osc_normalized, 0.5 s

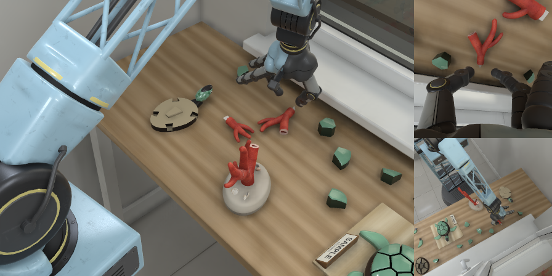R 822 35 77, 22 7 -97, -9 99 5, 36, tips 0 -31 176, 30 123 159, 0 28 178, -30 123 159. Base. Camera -104 -457 945, 55 45 -71, 64 -77 1

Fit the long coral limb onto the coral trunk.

[0.002, 0.007, -0.110, -0.036, 0.013, -0.078, 0.53, 0.000, 0.000, 0.000, 0.000, 0.000, 0.000, 0.000, 0.000, 0.000, 0.000, 0.000, 0.000, 0.000, 0.000, 0.000]
